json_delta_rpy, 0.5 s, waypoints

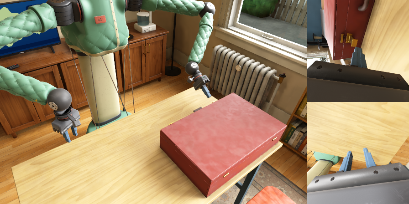R 655 -486 193, 0 0 -100, 45 -89 0, 33. L 729 346 91, 85 -4 -52, -52 0 -85, 0. Base. Camera 1410 -603 939, -62 47 -63, 60 80 1

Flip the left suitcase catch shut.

{"right": {"position": {"x": 0.2, "y": -0.1, "z": -0.2}}, "left": {"position": {"x": 14.1, "y": 1.2, "z": -35.5}, "rotation": {"roll": -0.3, "pitch": -1.6, "yaw": 0.0}}}
